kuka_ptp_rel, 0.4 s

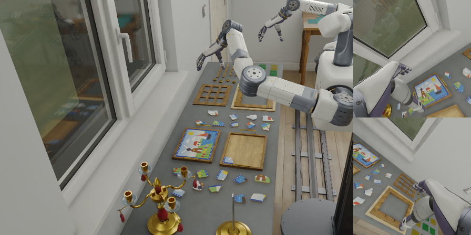R joints 54 125 -37 111 118 -65 -1, 345 -521 426, 0 0 -100, 100 0 0, 96, tips 15 -12 123, 21 106 124, 4 106 125, -13 107 122, -28 104 102. L joints 103 -6 -70 63 58 -97 62, 614 -117 431, 0 0 -100, -100 0 0, 96, tips 15 12 123, 21 -106 124, 4 -106 125, -13 -107 122, -28 -104 102. Torso joints 664. Base. Camera 313 1415 1126, 27 -81 -53, -96 -26 -9

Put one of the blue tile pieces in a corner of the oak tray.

R: PTP_REL {A1 -1.19, A2 -3.38, A3 -0.21, A4 -0.06, A5 -2.86, A6 0.28, A7 0.81}
L: PTP_REL {A1 0.05, A2 -0.16, A3 -0.02, A4 -0.30, A5 0.00, A6 0.06, A7 -0.12}
